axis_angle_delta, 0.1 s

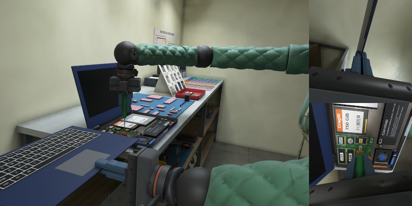R 808 235 106, 0 0 -100, -95 -31 0, 17. L 653 614 89, 100 0 0, 0 0 100, 3. Base. Camera 391 999 343, 35 -91 -23, -93 -37 6

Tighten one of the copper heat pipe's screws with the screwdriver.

right position: -0.1 0.0 -0.3; rotation: 0.00 0.01 -1.00 28.5; gripper: 0.0
left position: 0.0 -0.1 0.0; rotation: 0.07 -1.00 -0.02 0.6; gripper: 0.0
base: 0.0 0.0 0.0
